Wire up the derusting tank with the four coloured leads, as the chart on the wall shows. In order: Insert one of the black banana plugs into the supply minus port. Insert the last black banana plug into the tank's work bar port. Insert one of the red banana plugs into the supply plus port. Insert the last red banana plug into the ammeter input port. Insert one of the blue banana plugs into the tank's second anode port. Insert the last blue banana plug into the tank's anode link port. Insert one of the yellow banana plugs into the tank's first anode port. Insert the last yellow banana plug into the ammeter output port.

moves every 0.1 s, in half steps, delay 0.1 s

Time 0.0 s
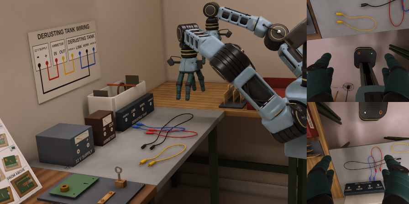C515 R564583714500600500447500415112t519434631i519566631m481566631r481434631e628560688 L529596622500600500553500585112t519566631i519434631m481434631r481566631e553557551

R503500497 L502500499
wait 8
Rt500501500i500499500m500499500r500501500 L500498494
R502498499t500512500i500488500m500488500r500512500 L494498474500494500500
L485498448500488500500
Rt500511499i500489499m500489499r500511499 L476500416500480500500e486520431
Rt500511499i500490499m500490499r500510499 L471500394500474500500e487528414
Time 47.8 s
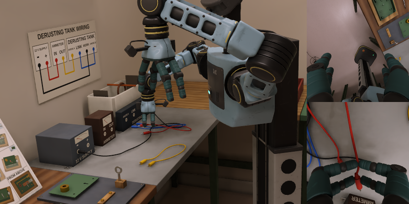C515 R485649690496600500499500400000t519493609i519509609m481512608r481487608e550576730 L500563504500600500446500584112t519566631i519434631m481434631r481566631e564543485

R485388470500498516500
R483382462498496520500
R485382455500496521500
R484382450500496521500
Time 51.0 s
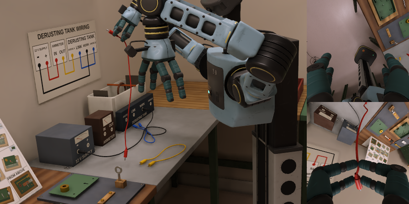C515 R463545635438578490516500401000t519493609i519508609m481512608r481487608e508544703 L500563504500600500446500584112t519566631i519434631m481434631r481566631e564543485

hold
hold
hold
hold
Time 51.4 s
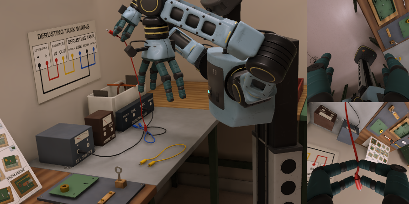C515 R463545635438578490516500401000t519493609i519508609m481512608r481487608e508544703 L500563504500600500446500584112t519566631i519434631m481434631r481566631e564543485

hold
hold
hold
hold
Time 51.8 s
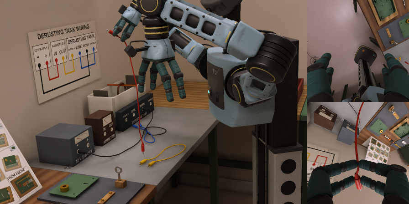C515 R463545635438578490516500401000t519493609i519508609m481512608r481487608e508544703 L500563504500600500446500584112t519566631i519434631m481434631r481566631e564543485

hold
hold
hold
hold
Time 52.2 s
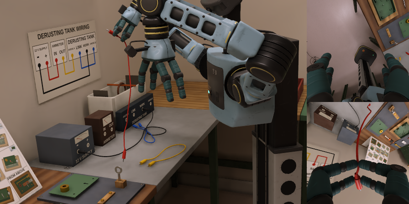C515 R463545635438578490516500401000t519493609i519508609m481512608r481487608e508544703 L500563504500600500446500584112t519566631i519434631m481434631r481566631e564543485

hold
hold
hold
hold
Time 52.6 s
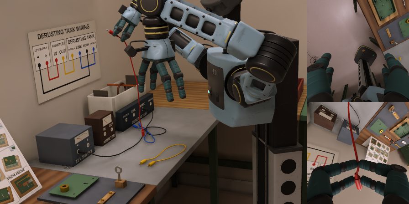C515 R463545635438578490516500401000t519493609i519508609m481512608r481487608e508544703 L500563504500600500446500584112t519566631i519434631m481434631r481566631e564543485

hold
hold
hold
hold
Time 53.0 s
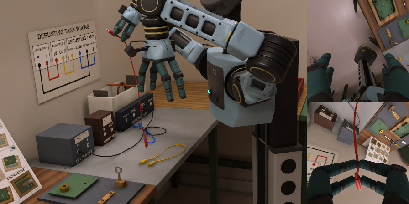C515 R463545635438578490516500401000t519493609i519508609m481512608r481487608e508544703 L500563504500600500446500584112t519566631i519434631m481434631r481566631e564543485

hold
hold
hold
hold
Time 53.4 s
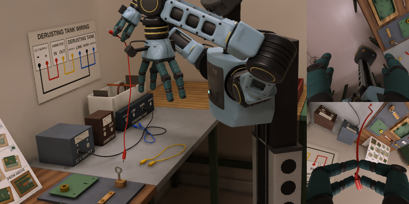C515 R463545635438578490516500401000t519493609i519508609m481512608r481487608e508544703 L500563504500600500446500584112t519566631i519434631m481434631r481566631e564543485

hold
hold
hold
hold
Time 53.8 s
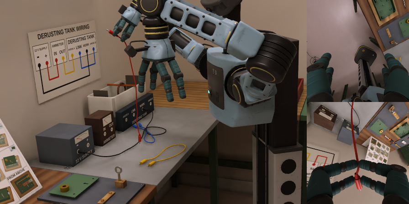C515 R463545635438578490516500401000t519493609i519508609m481512608r481487608e508544703 L500563504500600500446500584112t519566631i519434631m481434631r481566631e564543485

hold
hold
hold
hold
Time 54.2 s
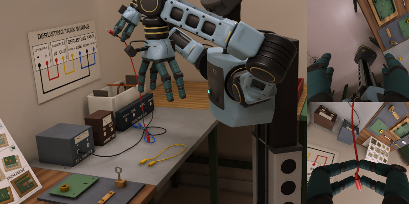C515 R463545635438578490516500401000t519493609i519508609m481512608r481487608e508544703 L500563504500600500446500584112t519566631i519434631m481434631r481566631e564543485

hold
hold
hold
hold
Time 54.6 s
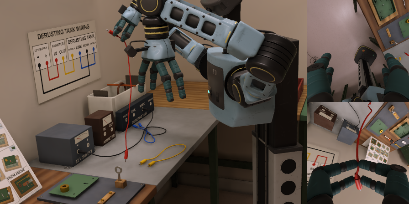C515 R463545635438578490516500401000t519493609i519508609m481512608r481487608e508544703 L500563504500600500446500584112t519566631i519434631m481434631r481566631e564543485

hold
hold
hold
hold
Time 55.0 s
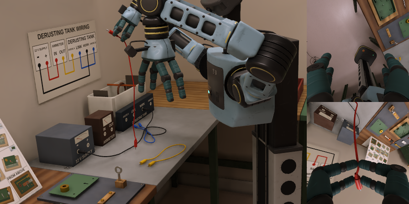C515 R463545635438578490516500401000t519493609i519508609m481512608r481487608e508544703 L500563504500600500446500584112t519566631i519434631m481434631r481566631e564543485

hold
hold
hold
hold
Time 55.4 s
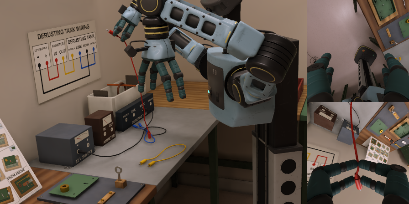C515 R463545635438578490516500401000t519493609i519508609m481512608r481487608e508544703 L500563504500600500446500584112t519566631i519434631m481434631r481566631e564543485

hold
hold
hold
hold
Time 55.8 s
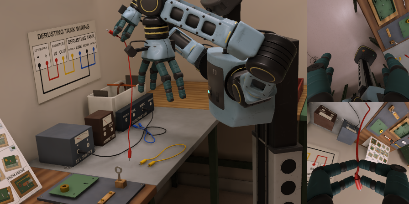C515 R463545635438578490516500401000t519493609i519508609m481512608r481487608e508544703 L500563504500600500446500584112t519566631i519434631m481434631r481566631e564543485

hold
hold
hold
hold
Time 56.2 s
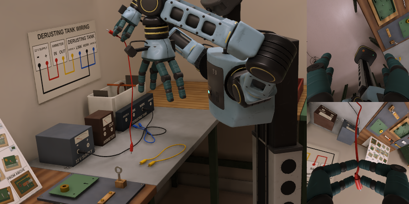C515 R463545635438578490516500401000t519493609i519508609m481512608r481487608e508544703 L500563504500600500446500584112t519566631i519434631m481434631r481566631e564543485

hold
hold
hold
hold
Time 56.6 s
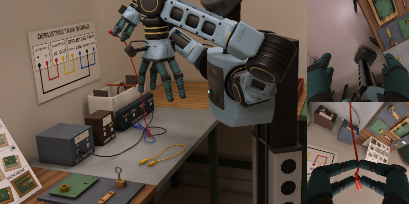C515 R463545635438578490516500401000t519493609i519508609m481512608r481487608e508544703 L500563504500600500446500584112t519566631i519434631m481434631r481566631e564543485

hold
hold
hold
hold
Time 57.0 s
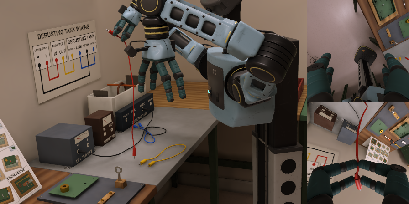C515 R463545635438578490516500401000t519493609i519508609m481512608r481487608e508544703 L500563504500600500446500584112t519566631i519434631m481434631r481566631e564543485

hold
hold
hold
hold
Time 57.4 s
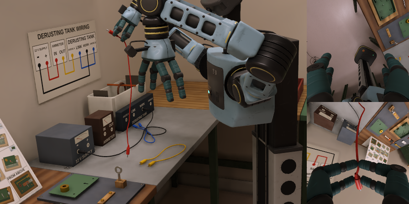C515 R463545635438578490516500401000t519493609i519508609m481512608r481487608e508544703 L500563504500600500446500584112t519566631i519434631m481434631r481566631e564543485

hold
hold
hold
hold
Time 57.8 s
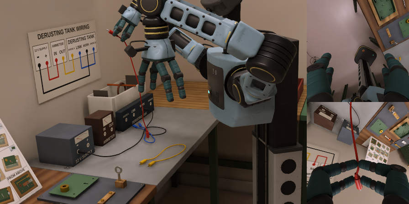C515 R463545635438578490516500401000t519493609i519508609m481512608r481487608e508544703 L500563504500600500446500584112t519566631i519434631m481434631r481566631e564543485

hold
hold
hold
hold
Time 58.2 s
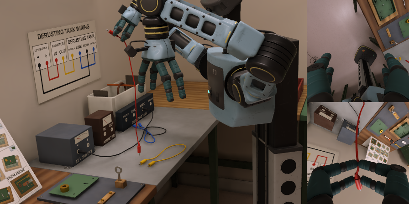C515 R463545635438578490516500401000t519493609i519508609m481512608r481487608e508544703 L500563504500600500446500584112t519566631i519434631m481434631r481566631e564543485

hold
hold
hold
hold
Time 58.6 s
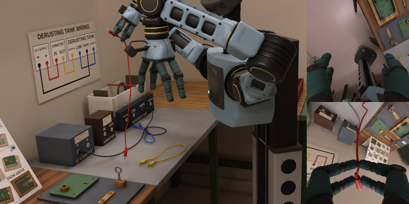C515 R463545635438578490516500401000t519493609i519508609m481512608r481487608e508544703 L500563504500600500446500584112t519566631i519434631m481434631r481566631e564543485

hold
hold
hold
hold
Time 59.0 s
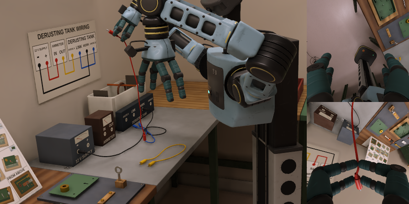C515 R463545635438578490516500401000t519493609i519508609m481512608r481487608e508544703 L500563504500600500446500584112t519566631i519434631m481434631r481566631e564543485

hold
hold
hold
hold
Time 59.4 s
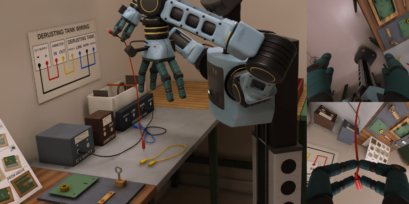C515 R463545635438578490516500401000t519493609i519508608m481512608r481487608e508544703 L500563504500600500446500584112t519566631i519434631m481434631r481566631e564543485

hold
hold
hold
hold
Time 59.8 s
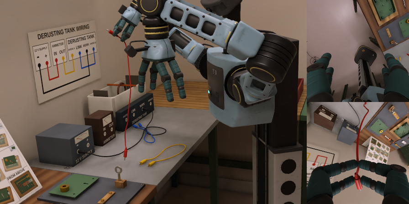C515 R463545635438578490516500401000t519493609i519508608m481512608r481487608e508544703 L500563504500600500446500584112t519566631i519434631m481434631r481566631e564543485

hold
hold
hold
hold
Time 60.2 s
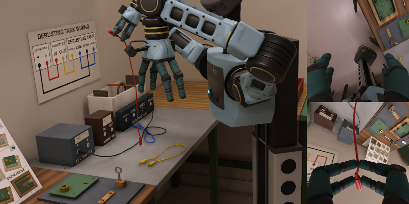C515 R463545635438578490516500401000t519493609i519508608m481512608r481487608e508544703 L500563504500600500446500584112t519566631i519434631m481434631r481566631e564543485

hold
hold
hold
hold
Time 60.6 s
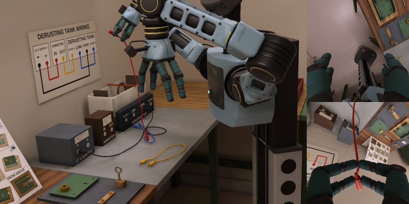C515 R463545635438578490516500401000t519493609i519508608m481512608r481487608e508544703 L500563504500600500446500584112t519566631i519434631m481434631r481566631e564543485

hold
hold
hold
hold
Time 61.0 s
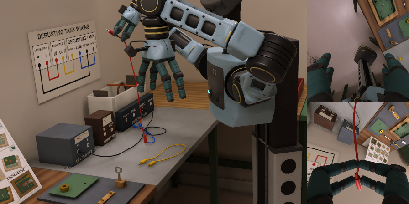C515 R463545635438578490516500401000t519493609i519508608m481512608r481487608e508544703 L500563504500600500446500584112t519566631i519434631m481434631r481566631e564543485

hold
hold
hold
hold
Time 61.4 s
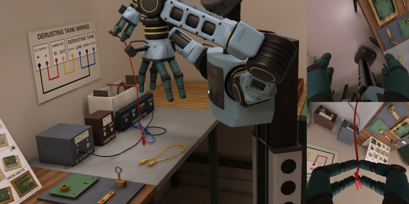C515 R463545635438578490516500401000t519493609i519508608m481512608r481487608e508544703 L500563504500600500446500584112t519566631i519434631m481434631r481566631e564543485

hold
hold
hold
hold
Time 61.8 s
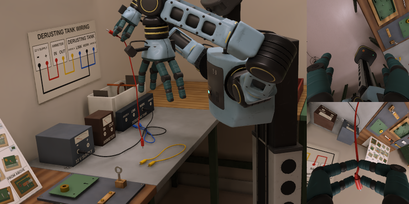C515 R463545635438578490516500401000t519493609i519508608m481512608r481487608e508544703 L500563504500600500446500584112t519566631i519434631m481434631r481566631e564543485

hold
hold
hold
hold
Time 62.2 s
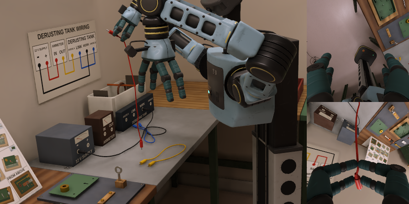C515 R463545635438578490516500401000t519493609i519508608m481512608r481487608e508544703 L500563504500600500446500584112t519566631i519434631m481434631r481566631e564543485

hold
hold
hold
hold
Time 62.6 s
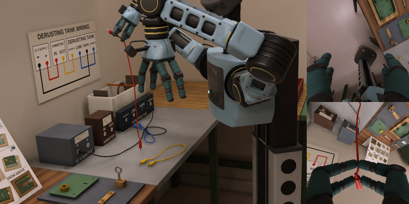C515 R463545635438578490516500401000t519493609i519508608m481512608r481487608e508544703 L500563504500600500446500584112t519566631i519434631m481434631r481566631e564543485

hold
hold
hold
hold
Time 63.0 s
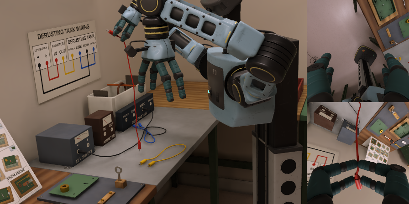C515 R463545635438578490516500401000t519493609i519507608m481512608r481487608e508544703 L500563504500600500446500584112t519566631i519434631m481434631r481566631e564543485

hold
hold
hold
hold
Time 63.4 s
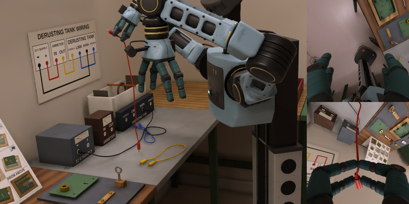C515 R463545635438578490516500401000t519493609i519507608m481512608r481487608e508544703 L500563504500600500446500584112t519566631i519434631m481434631r481566631e564543485

hold
hold
hold
hold
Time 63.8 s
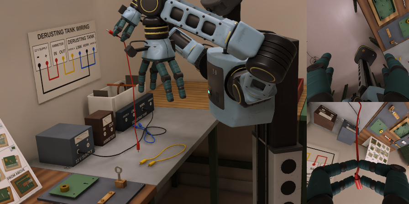C515 R463545635438578490516500401000t519493609i519507608m481512608r481487608e508544703 L500563504500600500446500584112t519566631i519434631m481434631r481566631e564543485

hold
hold
hold
hold
